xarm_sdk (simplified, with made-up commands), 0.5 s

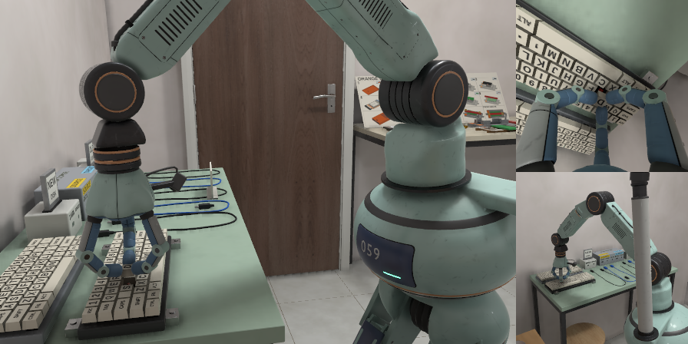R 532 -21 897, 1 0 -100, 32 95 1, 15, tips 0 -16 132, 13 7 133, -14 8 132. Base. Camera 646 564 1173, -48 -85 -23, -87 49 -2
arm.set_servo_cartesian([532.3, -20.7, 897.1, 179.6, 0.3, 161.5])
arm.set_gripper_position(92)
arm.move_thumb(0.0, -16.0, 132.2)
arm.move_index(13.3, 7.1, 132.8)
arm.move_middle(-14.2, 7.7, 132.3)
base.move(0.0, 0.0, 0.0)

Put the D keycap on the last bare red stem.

arm.set_servo_cartesian([533.2, -20.5, 883.7, 179.6, 0.3, 160.5])
arm.set_gripper_position(3)
arm.move_thumb(0.0, -14.1, 131.2)
arm.move_index(9.8, 6.0, 130.6)
arm.move_middle(-11.7, 6.6, 130.7)
